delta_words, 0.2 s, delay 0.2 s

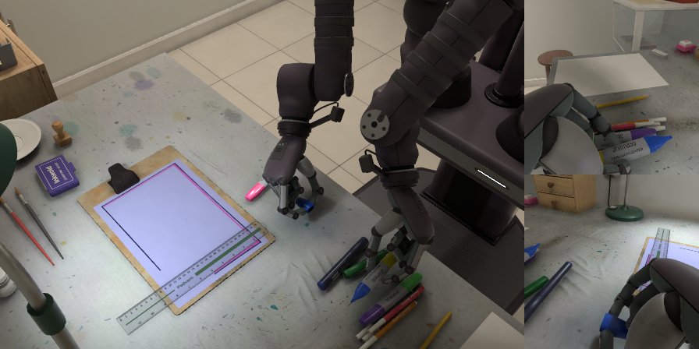R 93 759 598, 38 85 -36, -69 0 -73, 7, tips 16 26 122, 16 56 123, 7 38 65, -9 37 58, -23 36 52. L 205 738 451, -41 82 -41, -72 0 70, 6, tips 16 -26 140, 15 -56 141, 7 -38 65, -10 -37 58, -23 -36 52. Camera 1523, 0 74 68, 100 0 0

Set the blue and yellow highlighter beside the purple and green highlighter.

R right 1 down 18 near 1 close 7t500509497i503487493m500500500l500500500 L left 2 down 22 away 1 cw 2 tipright 1 close 6t501481494i503519492m500500500r500500500l500500500
